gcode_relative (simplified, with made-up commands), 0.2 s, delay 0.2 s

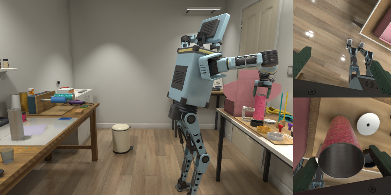R 442 -265 205, -13 -3 -99, 25 -97 0, 96. L 389 334 536, 0 0 -100, 0 -100 0, 110. Base. Camera -811 -1513 472, 24 95 -18, 97 -24 0

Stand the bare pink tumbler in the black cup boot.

T1 G91 G1 X-0.2 Y-0.6 Z-2.2
